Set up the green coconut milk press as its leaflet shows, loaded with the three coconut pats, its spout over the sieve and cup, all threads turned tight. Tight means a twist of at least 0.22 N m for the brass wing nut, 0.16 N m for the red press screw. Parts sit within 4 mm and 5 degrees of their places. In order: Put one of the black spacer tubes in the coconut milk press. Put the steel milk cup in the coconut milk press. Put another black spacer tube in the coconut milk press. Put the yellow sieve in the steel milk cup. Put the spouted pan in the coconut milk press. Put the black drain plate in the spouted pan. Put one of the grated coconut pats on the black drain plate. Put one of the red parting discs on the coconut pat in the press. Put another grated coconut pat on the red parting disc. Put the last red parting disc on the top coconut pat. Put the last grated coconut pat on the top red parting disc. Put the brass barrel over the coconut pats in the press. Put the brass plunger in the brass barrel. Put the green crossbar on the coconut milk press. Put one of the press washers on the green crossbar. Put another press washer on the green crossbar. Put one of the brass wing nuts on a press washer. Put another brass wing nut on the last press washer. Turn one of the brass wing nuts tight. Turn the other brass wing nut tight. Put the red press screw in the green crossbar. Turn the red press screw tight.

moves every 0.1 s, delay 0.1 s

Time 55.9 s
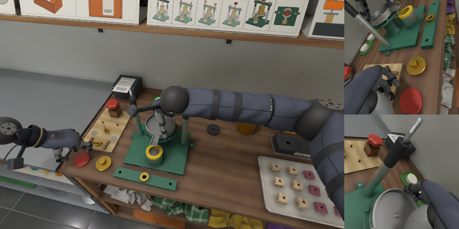C546 R488618349497600499470500595096t515485622i521607624m504604625r488600622l472600605e577569309 L414636326499600500412499453036t515488612i515418613m506456574r490459566l479460559e362555252

R500504500t500508503i500495502m500497501r500499500
Rt500499500i500501500m500501500r500501500l500501500
Rt500498499i500503499m500502500r500503500l500502499
Rt500498499i500504498m500504499r500504500l500503499
Rt500497498i500507496m500505498r500505500l500504498
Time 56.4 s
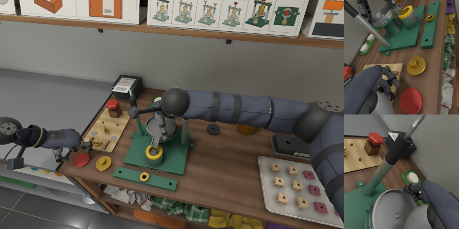C546 R488619349497600499470501596096t514481620i521609623m504606626r488602622l472601604e577569309 L414636326499600500412500453036t515488612i515418613m506456574r490459566l479460559e362555252

Rt499494496i500508495m500509495r500511495l500512492
Rt501496497i500508494
Ri500508495r500509495
Rt501501500i500504497m500502498
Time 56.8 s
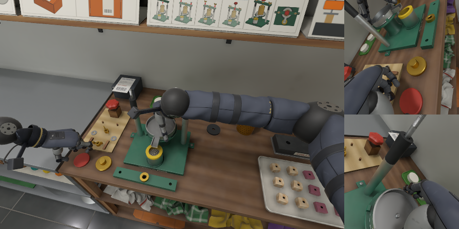C546 R488619349497600499470501596096t514476617i521616619m504615621r488612618l472612597e577569309 L414636326499600500412500453036t515488612i515418613m506456574r490459566l479460559e362555252

Ri500499500
Rt500501499
Rt500501500
Rt501500500
